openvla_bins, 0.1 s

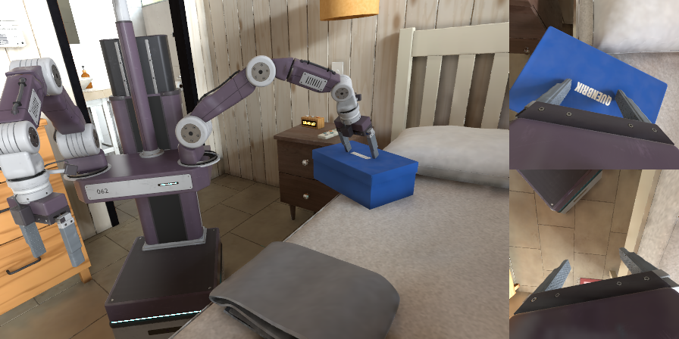R -431 186 678, 8 93 36, 93 6 -36, 110. L 379 -67 1105, 42 71 57, 61 24 -76, 100. Camera 1025, -8 -93 -37

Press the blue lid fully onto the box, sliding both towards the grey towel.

128 128 128 128 128 128 255 120 132 118 127 123 126 231
